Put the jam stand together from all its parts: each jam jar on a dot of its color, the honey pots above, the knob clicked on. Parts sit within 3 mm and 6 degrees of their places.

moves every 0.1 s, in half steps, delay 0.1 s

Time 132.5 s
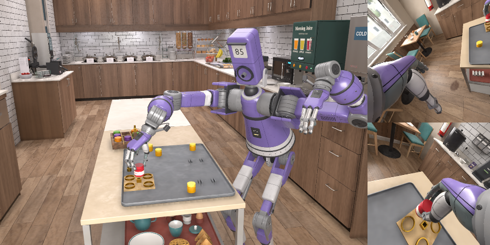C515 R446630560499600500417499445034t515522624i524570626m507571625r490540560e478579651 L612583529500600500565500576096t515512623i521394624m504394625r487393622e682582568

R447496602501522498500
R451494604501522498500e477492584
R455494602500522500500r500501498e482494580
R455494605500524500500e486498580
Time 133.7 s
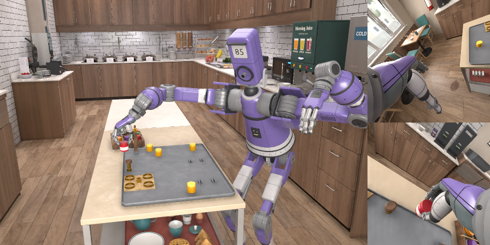C515 R419627626499600500400499491034t515522624i524570626m507571625r490542556e474580701 L612583529500600500565500576096t515512623i521394624m504394625r487393622e682582568

R471496611500522500500
R472496609500522500500
R476496610503522499500
R477494608502522501500
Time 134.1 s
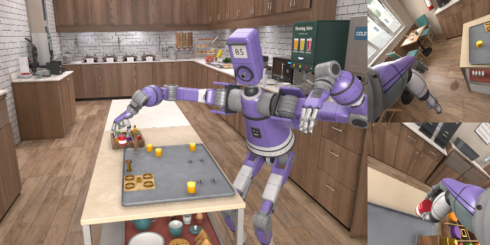C515 R413626649500600500400500507034t515522624i524570626m507571625r490542556e479582714 L612583529500600500565500576096t515512623i521394624m504394625r487393622e682582568

R480494612500524500500
R481496613500524500500t504520495m499491497r500501500
R482496611500522500500
R483496610500522500500
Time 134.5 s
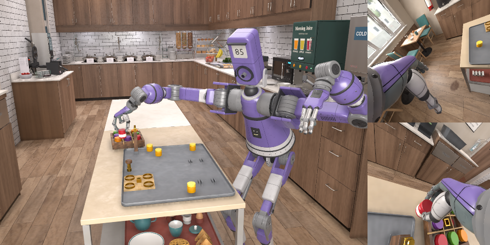C515 R409625673500600500403500524034t516522624i524571626m506571625r490543556e485584725 L612583529500600500565500576096t515512623i521394624m504394625r487393622e682582568

R485494611500522500500
R487494612502522501500
R490496614502524501500t501520495m500492498e525512531
R491498610500524500500e522514525 Le502500501
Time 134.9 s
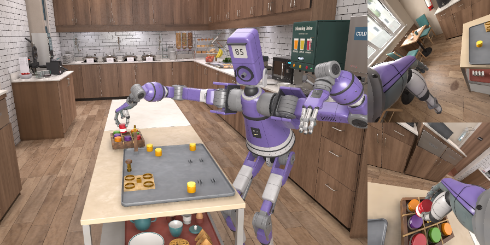C515 R406624700499600500409500541034t517522624i524571626m506571625r490543556e490586733 L612583529500600500565500576096t515512623i521394624m504394625r487393622e682582568

R492504604500522500500
R493516592500520500500
R495534567
R496542538
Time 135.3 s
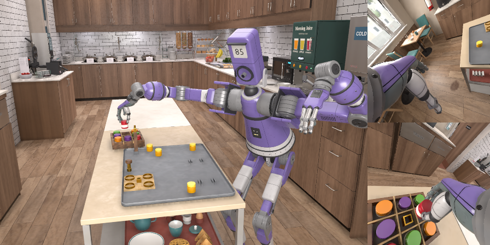C515 R404627719500600499415500553034t516522624i524571626m506571625r490543556e494588737 L612583529500600500565500576096t515512623i521394624m504394625r487393622e682582568

R499536516502502501500
R501526506
R501514498500500500500
R499508497
